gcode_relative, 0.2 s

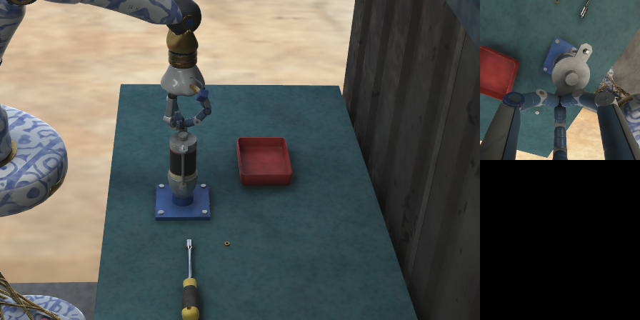R 477 165 184, 2 -5 -100, -93 -36 -1, 5, tips 0 -10 132, 9 5 132, -9 6 132. Base. Camera 1089 -1169 1113, -28 77 -57, 93 36 4

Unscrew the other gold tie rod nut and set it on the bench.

G91 G1 X-0.1 Y-0.4 Z8.2 A-0.1 B0.4 C3.9 S0.0
